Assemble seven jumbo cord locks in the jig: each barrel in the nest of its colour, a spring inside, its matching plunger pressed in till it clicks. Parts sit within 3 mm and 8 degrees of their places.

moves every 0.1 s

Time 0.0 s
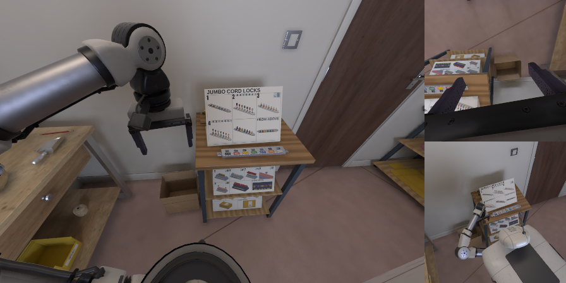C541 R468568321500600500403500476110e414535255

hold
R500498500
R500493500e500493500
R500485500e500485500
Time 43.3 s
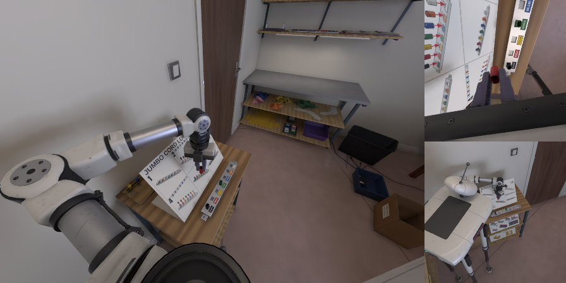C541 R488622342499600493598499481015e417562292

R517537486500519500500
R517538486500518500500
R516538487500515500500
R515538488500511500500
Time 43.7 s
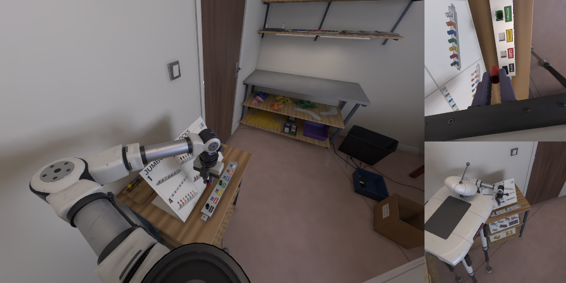C541 R495638336498600493590499456015e418569297

R512538490
R509536492
R504530495500500500500
R502522498
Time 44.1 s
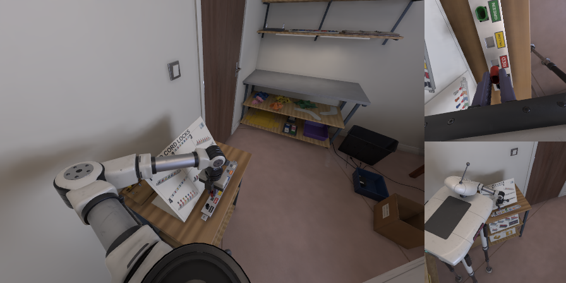C541 R499653333498600493588499452015e420577300

R500512500
hold
R500500501501500500500
hold
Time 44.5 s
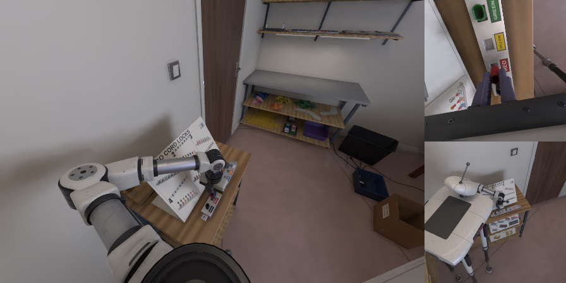C541 R499656333498600494588499452015e420578301

hold
hold
Re501486502
Re507469507
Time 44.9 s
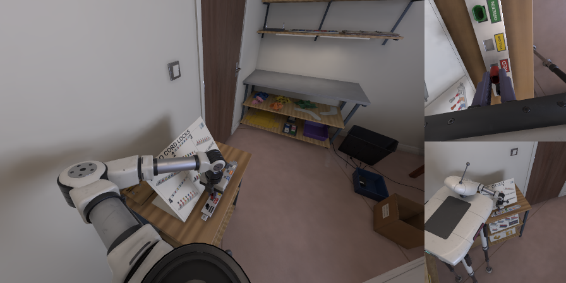C541 R499657333498600494588499452015e421577301

R500499501e509460508
Re512460508
Re514461507
Re515462506
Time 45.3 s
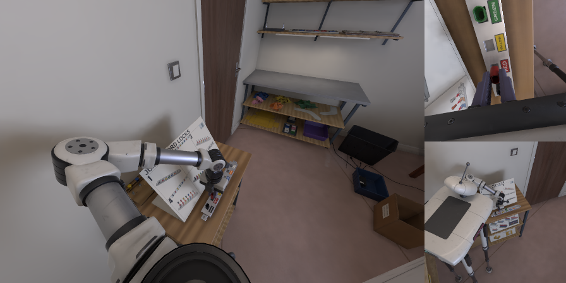C541 R499656333497600494588499452015e426560305

Re518464506
R500499501e516470505
Re508484502
hold
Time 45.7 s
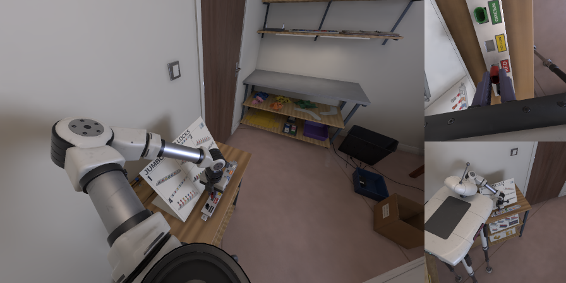C541 R499656333497600493588499452015e432548307

hold
hold
R500500499
R500501498e496507499
R499503498e493511498
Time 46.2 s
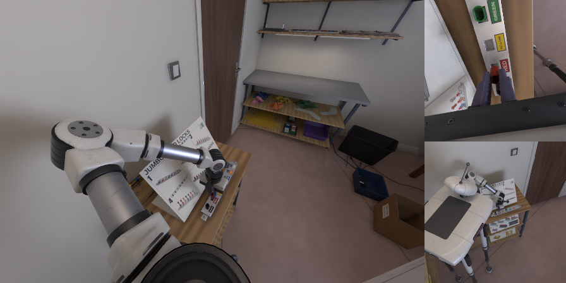C541 R499656332498600493588499452015e431549306

R500505498e495511500
R500506499e497509501
R500506500e497510501
R500506501
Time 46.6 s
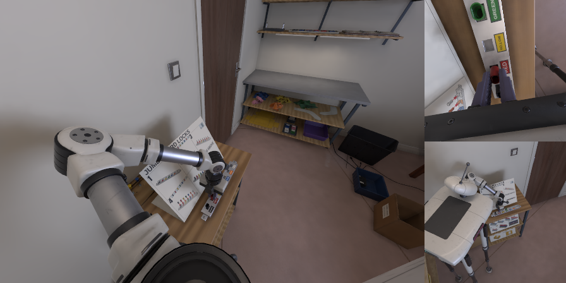C541 R499659332498600493588499452015e429553306

R500506500
R500506500
R500506500
R500504500
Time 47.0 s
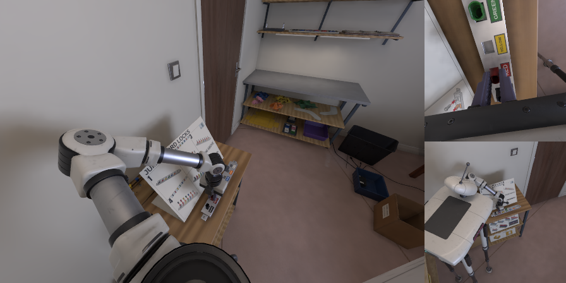C541 R499661332498600493588499452015e429555307

hold
hold
R501500500501500500510
hold
hold
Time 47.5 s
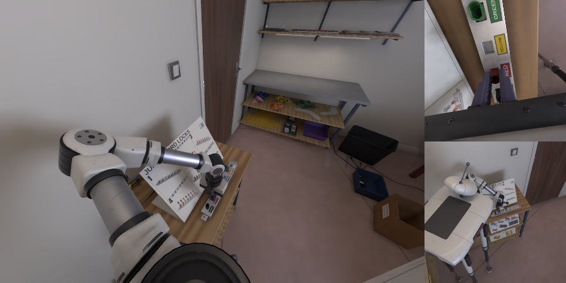C541 R499661332497600494588500452015e429556307

R500500500
hold
hold
hold
hold
